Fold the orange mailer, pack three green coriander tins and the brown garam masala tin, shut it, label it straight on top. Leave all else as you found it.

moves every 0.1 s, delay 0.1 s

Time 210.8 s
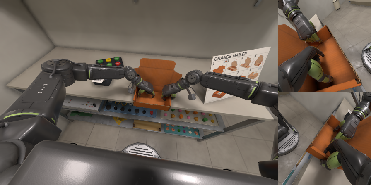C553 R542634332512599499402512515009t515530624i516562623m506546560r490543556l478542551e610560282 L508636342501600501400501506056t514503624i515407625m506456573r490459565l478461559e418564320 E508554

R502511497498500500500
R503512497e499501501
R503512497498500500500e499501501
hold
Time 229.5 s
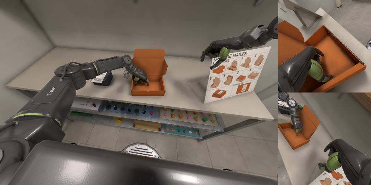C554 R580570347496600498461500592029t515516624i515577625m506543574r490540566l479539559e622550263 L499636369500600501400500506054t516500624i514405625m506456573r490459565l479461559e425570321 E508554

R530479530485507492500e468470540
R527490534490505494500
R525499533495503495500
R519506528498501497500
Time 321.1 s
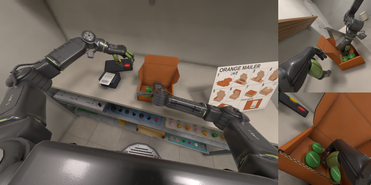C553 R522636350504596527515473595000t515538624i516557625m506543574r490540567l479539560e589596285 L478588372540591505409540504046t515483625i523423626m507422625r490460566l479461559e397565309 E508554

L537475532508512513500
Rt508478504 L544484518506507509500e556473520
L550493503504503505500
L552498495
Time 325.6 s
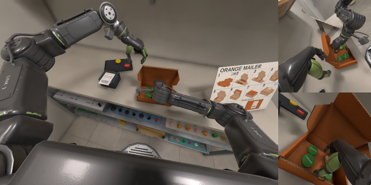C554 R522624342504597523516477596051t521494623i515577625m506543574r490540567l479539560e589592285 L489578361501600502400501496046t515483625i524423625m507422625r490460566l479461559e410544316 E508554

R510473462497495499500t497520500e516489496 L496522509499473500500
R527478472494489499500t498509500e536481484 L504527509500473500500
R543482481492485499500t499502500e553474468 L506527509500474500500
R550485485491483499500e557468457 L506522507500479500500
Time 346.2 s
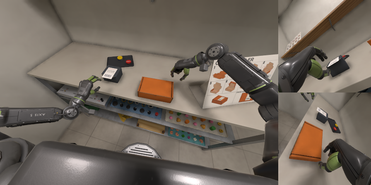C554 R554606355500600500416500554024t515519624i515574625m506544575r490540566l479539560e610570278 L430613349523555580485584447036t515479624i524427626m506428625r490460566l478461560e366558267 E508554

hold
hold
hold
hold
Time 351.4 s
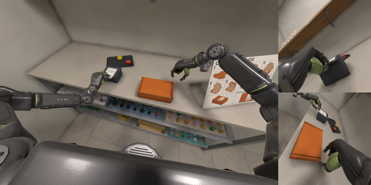C554 R554605354500600500416500554024t515519624i515574625m506544575r490540566l479539560e610570278 L437619373522554581486584448000t515461623i524447625m506447625r490460559l479460553e376566286 E508554

L498478491t501492498r500499499
L498472492l500499499
L497469489m500503498r499499499
L496466482r499499499l500499499
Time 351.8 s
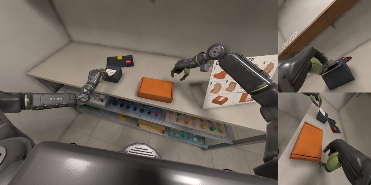C554 R555605354500600501416500554024t515519624i515574625m506544575r490540566l479539560e611569278 L436610370522555581486584447000t515460623i523449625m506449625r490459557l479459552e372562281 E508554

L502469475
L514475472
L530483477e504498509
L544492488500499500500
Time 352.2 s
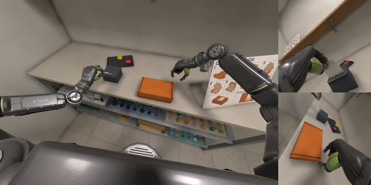C554 R555605355500600500416500554024t515519624i515574625m506544575r490540566l479539560e611570278 L438598361522555581486584447000t515460624i524449625m506448625r490458556l478458551e368558271 E508554

L553498496
L556500498
L555500497e539512551
L555499496501499500500e544512550
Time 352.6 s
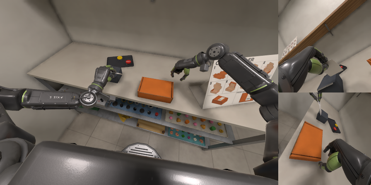C554 R554605355500600500416500554024t515519624i515574625m506544575r490540566l479539560e610570278 L459596358521555581486583447000t515460624i524449625m506448625r490458556l478458551e377562288 E508554

L555498496e548516544
L555499496e550516538
L554499496e552513533
L554500496e554514527
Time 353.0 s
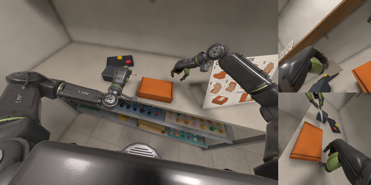C554 R554605354500600500416500554024t515519624i515574625m506544575r490540566l479539560e610570278 L483596357520555581487584447000t515460624i524449625m506448625r490458556l478458551e397568308 E508554

L554501494e556514522
L553502492500499500500e556515517
L552503489e556516511
L551506485e554517505
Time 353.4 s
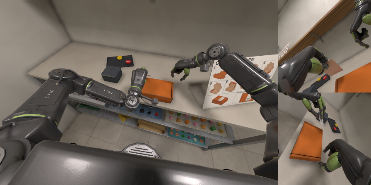C554 R554605354500600500416500554024t515519624i515574625m506544575r490540566l479539560e610569278 L506597355520555581487584447000t515460624i524449625m506448625r490458556l478458551e421574317 E508554

L545506485e548513501
L535505487e538510499
L522502492e524506498
L508501496
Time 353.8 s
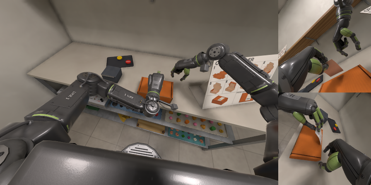C554 R554605354500600500416500554024t515519624i515574625m506544575r490540566l479539560e610569278 L526600350519555582487584447000t515460624i524449625m506448625r490458556l478458551e441580319 E508554

hold
L498499499
hold
hold
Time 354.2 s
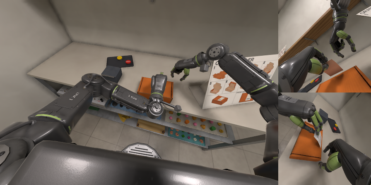C554 R554605354500600500416500554024t515519624i515574625m506544575r490540566l479539560e610570278 L528601349519555581487584447000t515460624i524449625m506448625r490458556l478458551e444581318 E508554

hold
hold
hold
L498508496500501500500e497511496
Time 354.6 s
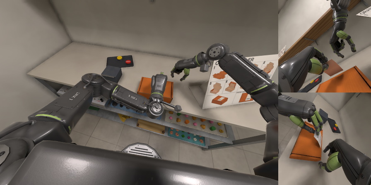C554 R554605354500600500416500554024t515519624i515574625m506544575r490540566l479539560e610570278 L528601349519555581487584447000t515460624i524449625m506448625r490458556l478458551e444581318 E508554

L497518493e495522491
L496520491e497521491
L496515490e497518491
L497514490e496520489
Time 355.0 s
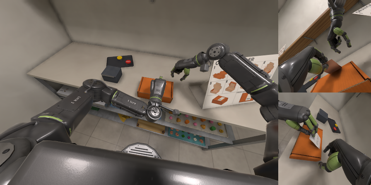C554 R554605354500600500416500554024t515519624i515574625m506544575r490540566l479539560e610569278 L528607346520555581487584447000t515460624i524449625m506448625r490458556l478458551e443587316 E508554

L497513492
L497513493
L498513494e498513492
L498512494e497516490
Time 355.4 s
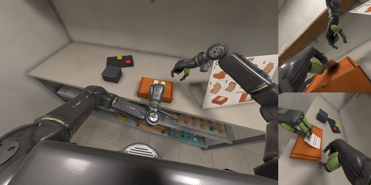C554 R554605354500600500416500554024t515519624i515574625m506544575r490540566l479539560e610570278 L527614343520555581486584447000t515460624i524449625m506448625r490458556l478458551e442594312 E508554

L498511495i498506498r500499500e497513491
L498506497e499507495
hold
hold
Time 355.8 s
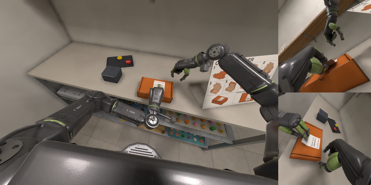C554 R554605354500600500416500554024t515519624i515574625m506544575r490540566l479539560e610569278 L527618342520555581486584447000t515460624i523449625m506448625r490457556l478458551e441599308 E508554

hold
R485503502500496500500
R470508506500491500500
R458513509500488500500
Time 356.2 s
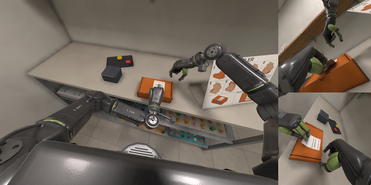C554 R550606355500600500414499551024t515519624i515574625m506544575r490540566l479539560e608570280 L526618342520555581486584447000t515460624i523449625m506448625r490457556l478458551e440599309 E508554

R454515510500487499500
R459520508500488499500
R468523505500491500500
R483522501500495500500
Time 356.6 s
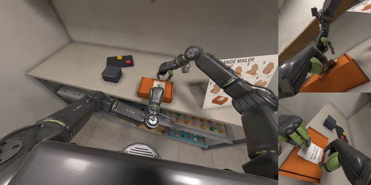C554 R533615359500600500406500534024t515519624i515574625m506544575r490540566l479539560e596574290 L527618342520555581487584447000t515460624i523449625m506448625r490457556l478458551e441599308 E508554

R494518499
R499513499
R500510498
R501508498 Lt500493497m500503499
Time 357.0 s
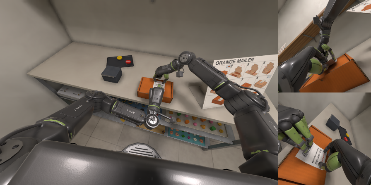C554 R530621360500600500405499532024t515519624i515573625m506544575r490540566l479539560e592578291 L527618342520555581486584447000t515460624i523449625m506448625r490457556l478458551e441599308 E508554

Rt500501500
Rt500505500i500497500m500500498r500501499l500500499
Rt500509499i500494499m500500497r500500497l501500497
Ri500493499 Lt500493498i499505498m500502499
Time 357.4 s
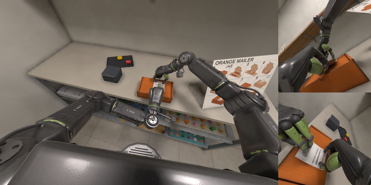C554 R530621360499600500405499532024t515520624i515573625m506544574r490540565l479539559e592578292 L527618342520555581486584447000t515461623i523449625m506448625r490457556l478458551e441599309 E508554

Rm500500497r500500497 L500498499t500498500i500501500m500501500
Rt500506499i500498500m500500497r500500497l500500497 L499497499t500501500i500499500m500499500
Rt500504500i500500501m500500497 L499496500t501503500i500497500m500496500
Rt500503500i500502501m500500497r499501498 L499497500t501505500i501492501m500494500
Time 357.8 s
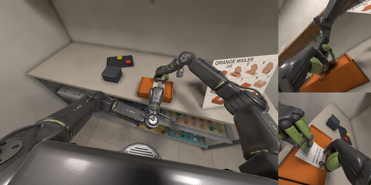C554 R530621360500600500405500532019t515521624i515568624m506544570r491540561l479539556e592578292 L527617342520555581486584447000t514462624i523448625m506448625r490457556l478458551e441599309 E508554

Rt500502500i500503501l500501499 L499497499t501512500i500487500m500488500r500501502l500502504
Rt500501500i500504501m500500501r500501501l500501501 L499497499t501513500r500502506l500501503
Rr500500502l500500502 Lt501511500i500494499r500501504l501502506
Ri499505501m500500503r500500503 Lt500508500i501498500r500501503l501501504
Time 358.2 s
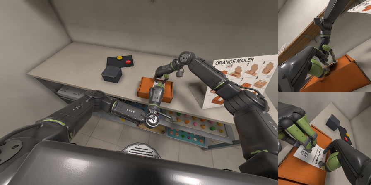C554 R530621360500600500405500532019t516521624i516567624m506543568r490541561l478540555e592578292 L527617343520555581486584447022t515473624i523437625m506437625r490459560l478460554e440599309 E508554

R499508498t499500500l500499502 L499498497r500500502l500500503
Rm500500502r500500502 Lt500503500l500500502
Rm500500502 Lt500501500r500500502
Rl501500501 Lt500499500r500500502l501501502
